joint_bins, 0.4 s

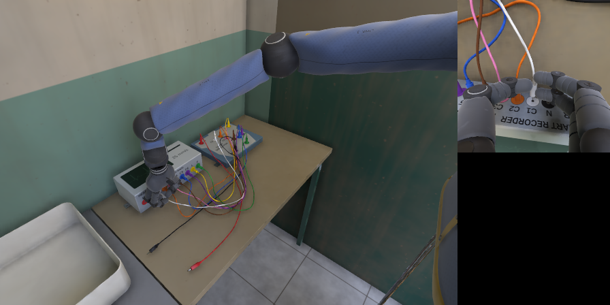R joints 80 3 -110 58 -67 -9 61, 926 51 44, 17 -9 -98, 8 99 -8, 2, tips 0 -13 159, 15 9 160, -15 13 161. Torso joints 928. Base. Camera 309 452 778, 48 -64 -60, -81 -59 -2

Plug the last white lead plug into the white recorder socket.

128 126 128 123 128 130 125 0 128 128 128 128 128 128 128 128 128 128 128 128 128
